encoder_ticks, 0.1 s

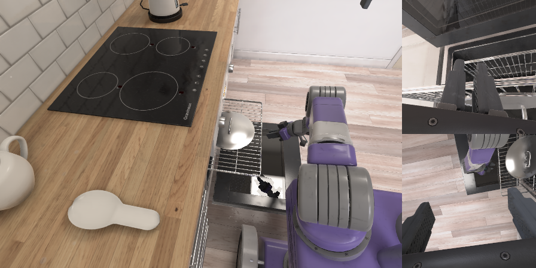R joints -45 43 -9 36 -11 113 35, 425 57 1211, 0 0 -100, 0 100 0, 94. L joints -7 97 -9 63 -86 49 137, 548 179 546, 29 58 -76, -84 54 10, 15. Torso joints 150. Camera -166 368 1426, 60 15 -79, 18 -98 -4
1537,2542,1951,2455,1926,3337,2444,94,1969,3147,1944,2770,1075,2601,3607,15,150

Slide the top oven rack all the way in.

1538,2546,1951,2443,1926,3345,2442,94,1983,3179,1943,2742,1036,2605,3703,15,148
